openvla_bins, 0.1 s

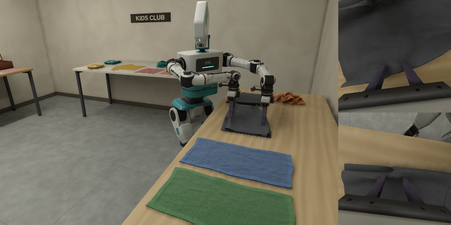R 420 9 1586, 3 93 36, 42 -34 84, 60. L 601 48 1510, 3 93 36, 42 -34 84, 60. Base. Camera 1436, -3 -93 -36

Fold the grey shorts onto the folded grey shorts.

128 130 129 129 129 128 119 128 128 128 128 128 128 119 128 128 128
